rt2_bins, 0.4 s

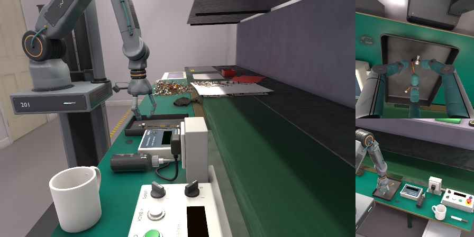R 147 384 57, 0 0 -100, -94 34 0, 33, tips 0 -25 147, 21 12 147, -21 12 147. Camera 1026 546 321, -95 -2 -31, -1 100 -4

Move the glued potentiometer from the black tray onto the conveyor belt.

0 124 128 105 128 128 121 196 128 128 128 128 128 128 128 128 128
